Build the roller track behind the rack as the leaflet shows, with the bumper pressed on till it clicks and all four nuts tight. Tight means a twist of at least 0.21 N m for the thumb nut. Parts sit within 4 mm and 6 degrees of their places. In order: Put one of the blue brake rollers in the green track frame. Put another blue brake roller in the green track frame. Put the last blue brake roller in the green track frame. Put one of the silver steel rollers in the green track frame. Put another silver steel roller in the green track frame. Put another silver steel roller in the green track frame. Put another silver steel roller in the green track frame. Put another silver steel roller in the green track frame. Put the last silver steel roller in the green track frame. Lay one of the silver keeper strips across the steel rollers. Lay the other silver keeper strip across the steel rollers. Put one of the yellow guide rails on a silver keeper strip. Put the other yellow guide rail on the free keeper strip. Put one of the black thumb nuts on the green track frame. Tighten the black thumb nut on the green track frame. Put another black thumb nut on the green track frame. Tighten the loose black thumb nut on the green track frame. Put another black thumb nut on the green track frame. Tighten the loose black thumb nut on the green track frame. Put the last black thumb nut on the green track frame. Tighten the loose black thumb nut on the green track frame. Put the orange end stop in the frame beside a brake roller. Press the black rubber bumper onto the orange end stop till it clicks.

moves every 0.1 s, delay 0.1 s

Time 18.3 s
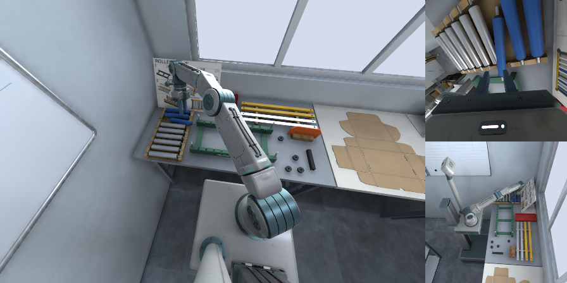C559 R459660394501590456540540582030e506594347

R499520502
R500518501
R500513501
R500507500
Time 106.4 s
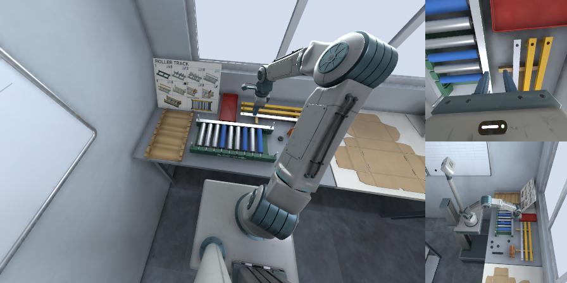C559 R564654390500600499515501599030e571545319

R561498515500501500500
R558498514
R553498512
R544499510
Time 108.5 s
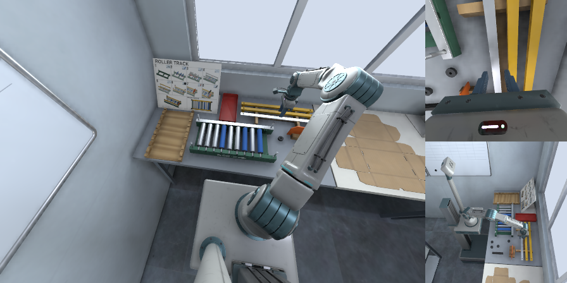C559 R606671400499600498517502599036e591567327

R500514500
R500511500
R500506500
R500502500500500500464
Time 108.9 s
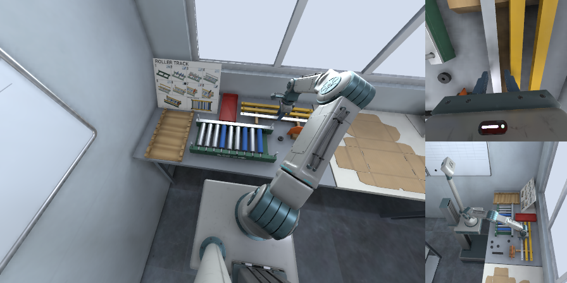C559 R606678400499600499516501599036e592571329

hold
hold
hold
R500498500
R500491500
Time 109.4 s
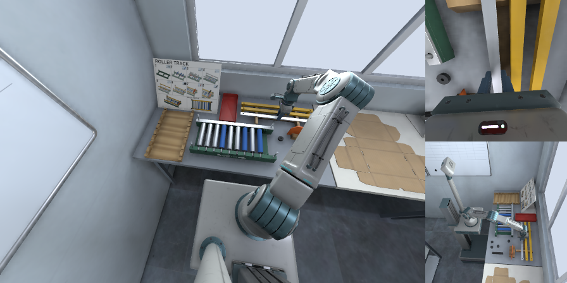C559 R606679400499600499516502599021e592571329

R500480500e501490492
R500464499
R499452498
R491444493
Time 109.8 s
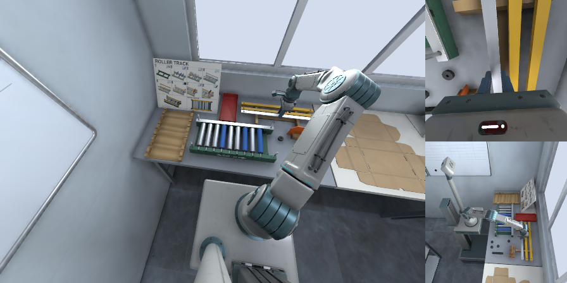C559 R606671400500600499516501599021e592567326

R481447485
R467463474
R457481465500499500500
R451494461
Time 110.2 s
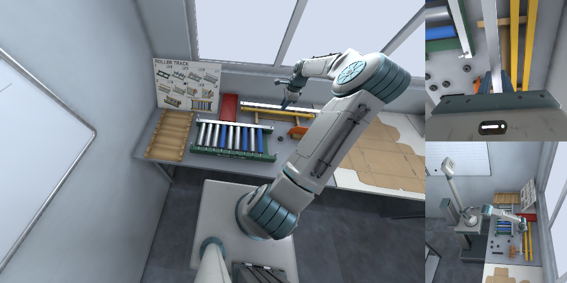C559 R599651394500600499517501599021e586552317

R449498460
R449499459
R449499459
R449499459
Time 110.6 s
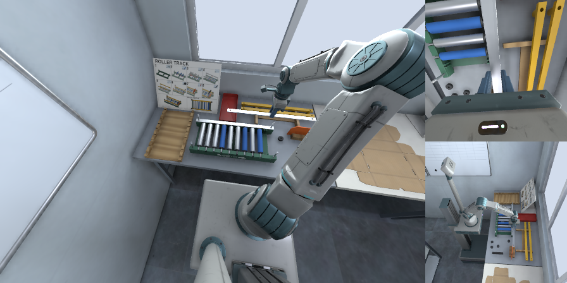C559 R578649378500600499516501599021e576538307

R450500460499499500500
R450500460
R449499459
R450499460
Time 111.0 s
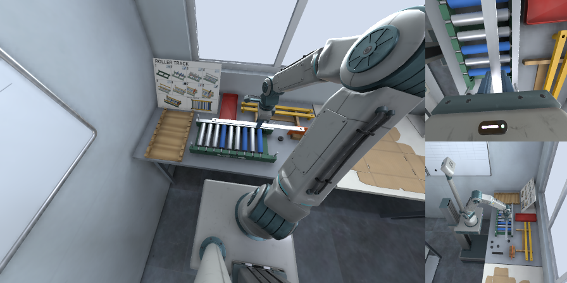C559 R557649361500600499515501599021e564529298

R452499461500499500500
R458500466
R464500471
R474503479
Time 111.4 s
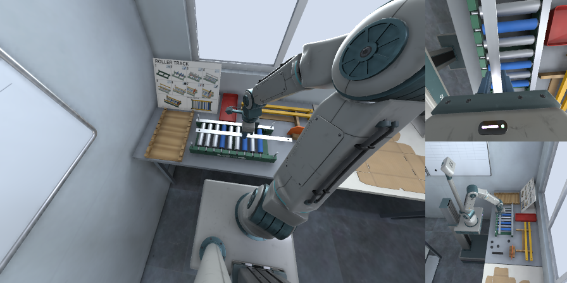C559 R539649347501600499515501599021e552524289

R483507487
R491511494
R497513498
R500511500
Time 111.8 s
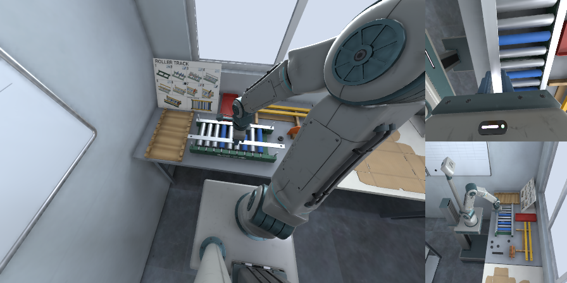C559 R529651339501600499515501599021e549523289

R500508500
R500505500
R500504500
hold
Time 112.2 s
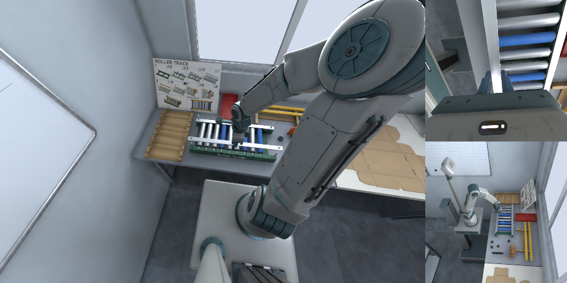C559 R529656339501600499514501599021e550525293

R500501500
hold
hold
R500501496
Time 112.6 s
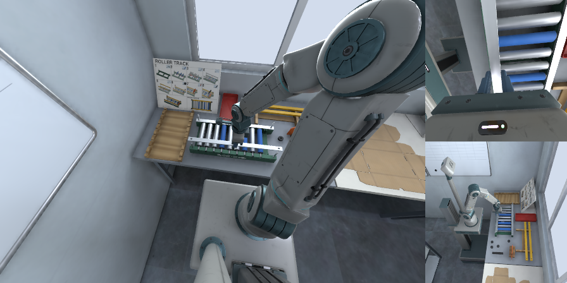C559 R529656339501600499515501599021e550525294

R499503492
R499504492
R499505495
R500506498
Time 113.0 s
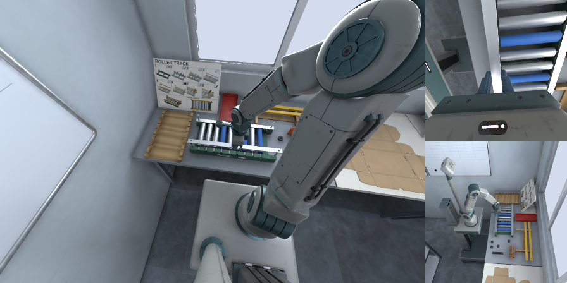C559 R529658336501600499514501599021e550525294

R500506499
R500506500
R500505500
hold
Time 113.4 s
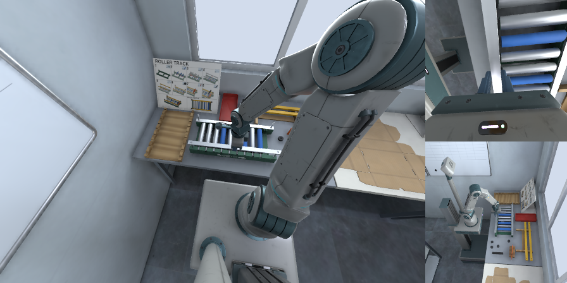C559 R528660336501600499514501599021e550526296

hold
hold
R500506500
R500513500
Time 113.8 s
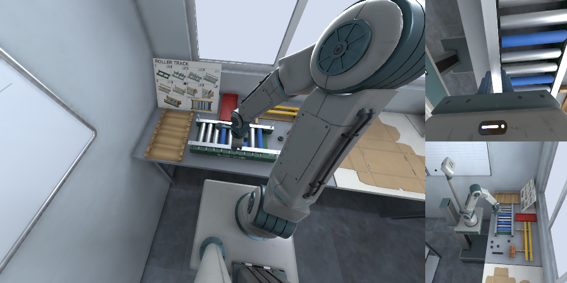C559 R529661336501600499514501599021e550526297

R500518500
R500518500
R500516500
R500513499
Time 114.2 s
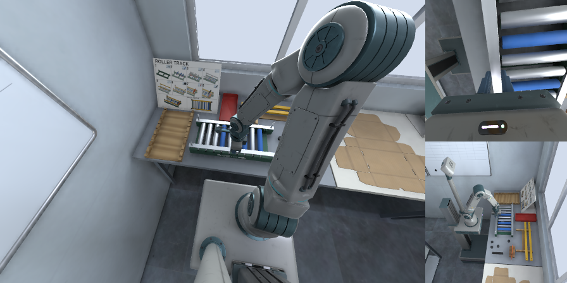C559 R529669336501600499515501599021e549530304

R500510499
R500508499
R500505500
hold
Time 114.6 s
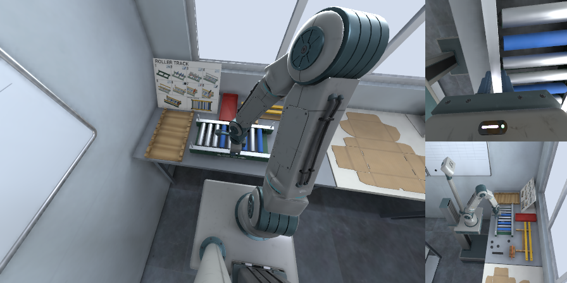C559 R529673336501600499515501599021e547532309

hold
hold
R500500500500500500515
R500500500500500500506
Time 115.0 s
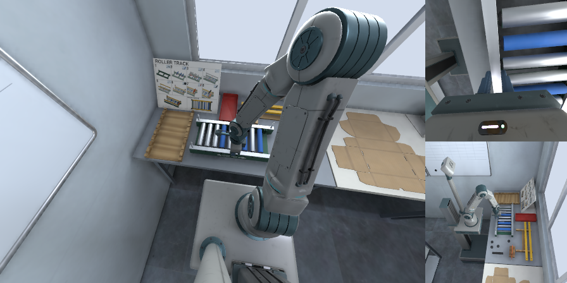C559 R529673336500600499514501599024e547532309

R501498501
R501491501
R500481500
R501467500
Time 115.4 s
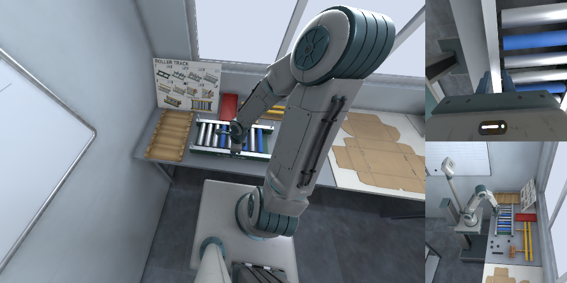C559 R529671336500600499514501599027e548532308

R504459504
R518465517
R532478531500500500503
R542490541
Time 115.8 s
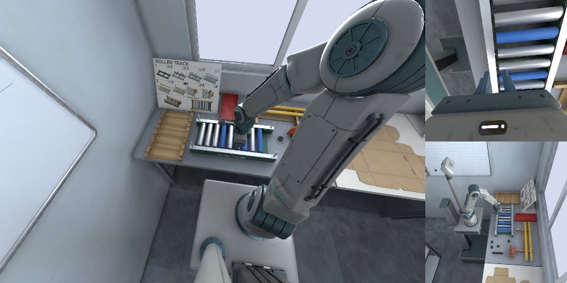C558 R532657339501600500514500599027e552525295

R545497544
R546500544
R546500544500501500500
R545500544
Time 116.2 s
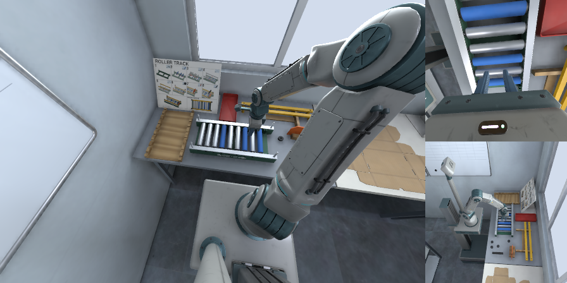C559 R552655358500600499514501599030e562530300

R545500544500501499503
R545500544e528523521
R545500543e527525520
R545500543
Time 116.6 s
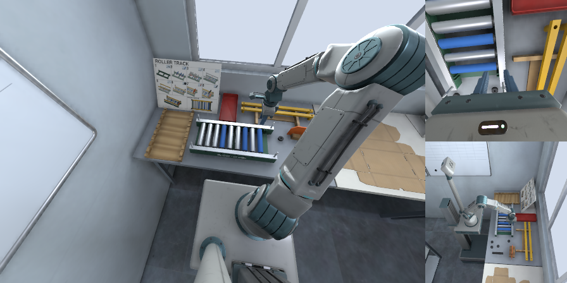C559 R571655377500600498516502599033e573538309

R544500544
R544500544
R545500543501501500503
R542499540
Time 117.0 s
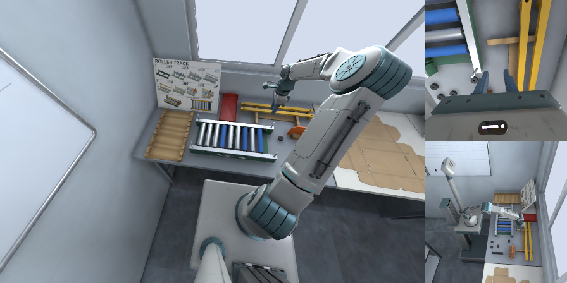C559 R590655395500600498516502599036e583550318

R537500537
R530501531
R523503523
R514506514
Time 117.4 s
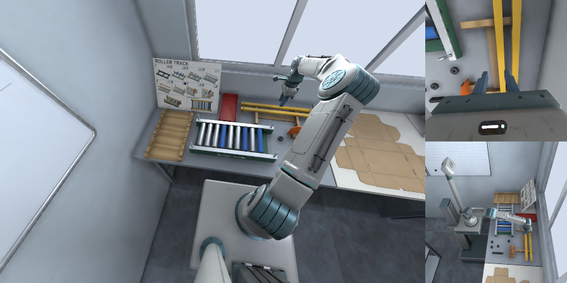C559 R603655407500600499516501599036e588565327

R506509506
R501507502500500500500
hold
hold
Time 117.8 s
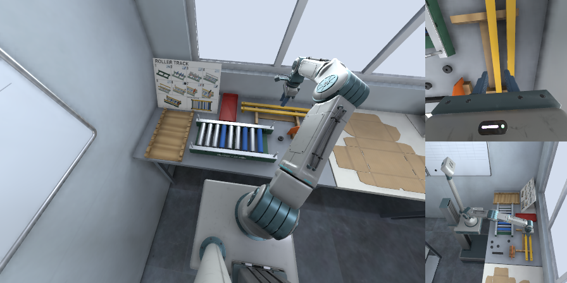C559 R607658411500600499516501599036e589570330

hold
hold
R500509500
R500520500
R500532500
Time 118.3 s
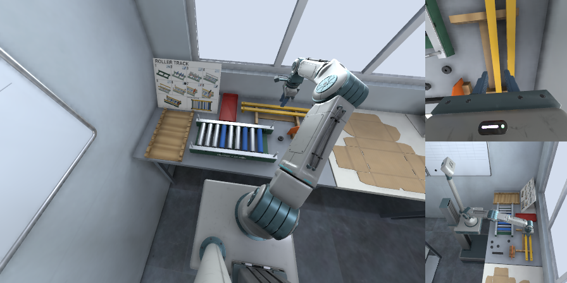C559 R607659411500600499516501599036e590571331

R501538500
R501534500
R500527500
R500518500
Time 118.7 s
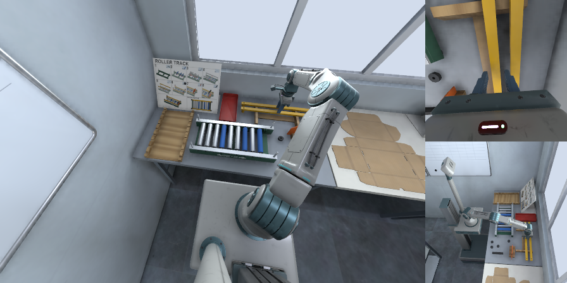C559 R607674411500600499516501599036e591577333

R500513500
R501507500
R500503499500499500464
hold
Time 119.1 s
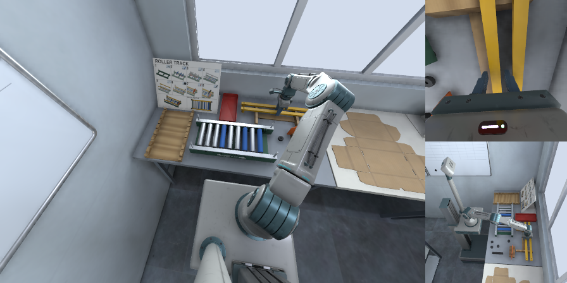C559 R607679411500600499516501599036e591581335

hold
hold
R500498500
R500490500
R500480500
